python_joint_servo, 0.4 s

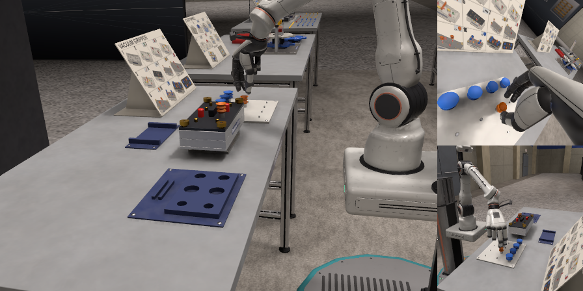R joints 33 6 110 -35 38 30, 540 -343 76, -1 1 -100, 57 -82 -2, 36, tips 22 38 176, 34 95 178, 9 95 178, -14 57 94, -30 56 84. Torso joints 374. Base. Camera 252 1203 468, 23 -90 -37, -97 -23 -4
arm.servo_j([0.568, 0.102, 1.920, -0.610, 0.665, 0.531])
arm.gripper.move(0.036)
arm.move_thumb(0.022, 0.038, 0.176)
arm.move_index(0.034, 0.095, 0.178)
arm.move_middle(0.009, 0.095, 0.178)
arm.move_ring(-0.014, 0.057, 0.094)
arm.move_little(-0.030, 0.056, 0.084)
torso.move(0.374)
base.move(0.000, 0.000, 0.000)

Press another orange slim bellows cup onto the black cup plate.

arm.servo_j([0.566, 0.105, 1.941, -0.638, 0.631, 0.582])
arm.gripper.move(0.037)
arm.move_thumb(0.022, 0.037, 0.176)
arm.move_ring(-0.014, 0.057, 0.093)
